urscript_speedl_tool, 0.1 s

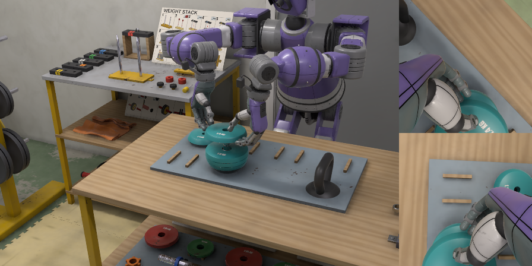R -4 676 1466, 30 68 -67, -41 72 55, 29, tips 15 24 124, 21 69 125, 4 69 125, -13 69 122. L 78 675 1375, -64 68 37, -50 -73 47, 30, tips 15 -24 124, 21 -69 125, 4 -68 125, -13 -69 122. Base. Camera 831, -2 43 90, 100 4 0

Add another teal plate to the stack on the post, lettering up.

speedl(in_tool([-0.015, 0.040, 0.031, 0.00, 0.00, 0.00]), a=5) # right
rq_move(217) # right
set_thumb([0.000, 0.000, 0.000]) # right
set_index([0.000, 0.000, 0.000]) # right
set_middle([0.000, 0.000, 0.000]) # right
set_ring([0.000, 0.000, 0.000]) # right
speedl(in_tool([-0.017, -0.047, 0.043, 0.00, 0.00, 0.00]), a=5) # left
rq_move(216) # left
set_thumb([0.000, 0.000, 0.000]) # left
set_index([0.000, 0.000, 0.000]) # left
set_middle([0.000, 0.000, 0.000]) # left
set_ring([0.000, 0.000, 0.000]) # left
set_base([0.000, 0.000, 0.00])
